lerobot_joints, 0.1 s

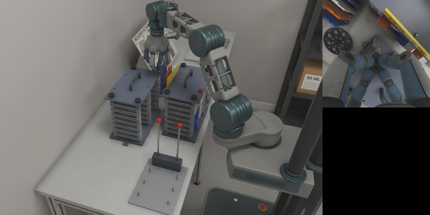R joints -38 72 28 65 0 87 -119, 558 -149 262, 0 0 -100, 8 100 0, 19, tips 0 -19 157, 19 0 157, 0 19 157, -19 0 157. Torso joints 577. Base. Camera 166 965 951, 25 -75 -62, -95 -32 1
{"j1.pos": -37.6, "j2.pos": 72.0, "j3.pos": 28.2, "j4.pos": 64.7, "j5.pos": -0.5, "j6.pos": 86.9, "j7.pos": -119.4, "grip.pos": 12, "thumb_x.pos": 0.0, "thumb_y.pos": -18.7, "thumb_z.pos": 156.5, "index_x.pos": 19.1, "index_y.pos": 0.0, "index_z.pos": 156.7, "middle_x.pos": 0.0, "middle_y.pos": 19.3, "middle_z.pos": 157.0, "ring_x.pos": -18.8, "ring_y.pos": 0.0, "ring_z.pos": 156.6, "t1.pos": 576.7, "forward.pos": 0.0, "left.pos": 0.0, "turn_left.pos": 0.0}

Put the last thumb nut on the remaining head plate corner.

{"j1.pos": -36.2, "j2.pos": 69.8, "j3.pos": 26.9, "j4.pos": 67.7, "j5.pos": 2.2, "j6.pos": 85.1, "j7.pos": -121.2, "grip.pos": 3, "thumb_x.pos": 0.0, "thumb_y.pos": -9.1, "thumb_z.pos": 151.9, "index_x.pos": 1.4, "index_y.pos": 0.0, "index_z.pos": 147.0, "middle_x.pos": 0.0, "middle_y.pos": 2.3, "middle_z.pos": 147.7, "ring_x.pos": -2.5, "ring_y.pos": 0.0, "ring_z.pos": 147.7, "t1.pos": 576.8, "forward.pos": 0.0, "left.pos": 0.0, "turn_left.pos": 0.0}
